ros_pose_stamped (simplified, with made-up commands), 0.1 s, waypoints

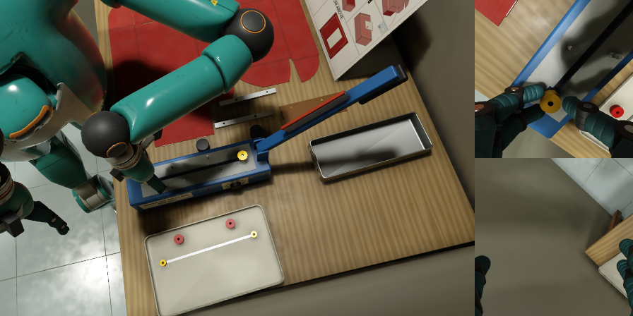R 391 -91 285, 20 -43 -88, -27 84 -48, 126, tips 0 -75 146, 12 74 147, -12 74 147. L 330 121 96, 1 0 -100, 97 26 1, 17, tips 0 17 144, 12 -18 146, -12 -16 147. Base. Camera 643 172 829, -30 17 -94, 58 81 -5
right_pose: {position: {x: 0.3913, y: -0.0905, z: 0.2848}, orientation: {x: -0.160, y: 0.956, z: -0.238, w: 0.067}}
right_gripper: {position: 0.1261}
right_thumb: {thumb_x: 0.0000, thumb_y: -0.0749, thumb_z: 0.1456}
right_index: {index_x: 0.0115, index_y: 0.0736, index_z: 0.1467}
right_middle: {middle_x: -0.0115, middle_y: 0.0736, middle_z: 0.1467}
left_pose: {position: {x: 0.3304, y: 0.1211, z: 0.0956}, orientation: {x: 0.608, y: 0.794, z: 0.002, w: 0.004}}
left_gripper: {position: 0.0172}
left_thumb: {thumb_x: 0.0000, thumb_y: 0.0173, thumb_z: 0.1437}
left_index: {index_x: 0.0115, index_y: -0.0178, index_z: 0.1456}
left_middle: {middle_x: -0.0115, middle_y: -0.0163, middle_z: 0.1467}
base: {forward: 0.0000, left: 0.0000, turn_left: 0.000}

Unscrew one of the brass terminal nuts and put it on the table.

right_pose: {position: {x: 0.3919, y: -0.0916, z: 0.2839}, orientation: {x: -0.160, y: 0.956, z: -0.238, w: 0.067}}
left_pose: {position: {x: 0.3305, y: 0.1196, z: 0.0956}, orientation: {x: 0.779, y: 0.627, z: 0.001, w: 0.004}}
left_gripper: {position: 0.0176}
left_thumb: {thumb_x: 0.0000, thumb_y: 0.0171, thumb_z: 0.1440}
left_index: {index_x: 0.0115, index_y: -0.0177, index_z: 0.1455}
left_middle: {middle_x: -0.0115, middle_y: -0.0163, middle_z: 0.1466}
base: {forward: -0.0001, left: -0.0002, turn_left: 0.000}
